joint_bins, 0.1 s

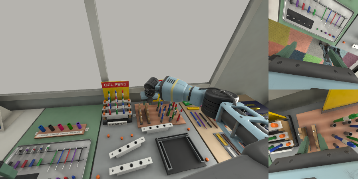R joints 87 33 -87 67 -111 69 -132, 626 -266 119, 27 -4 -96, -16 -99 -1, 32. L joints 108 83 -98 129 -91 88 -135, 327 382 237, 1 0 -100, 0 -100 0, 110. Torso joints 501. Base. Head -16 36. Camera 119 -24 648, 78 -22 -59, -27 -96 0

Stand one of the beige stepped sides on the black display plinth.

126 129 127 128 127 125 128 73 128 128 128 128 128 128 128 255 128 128 128 128 128 128
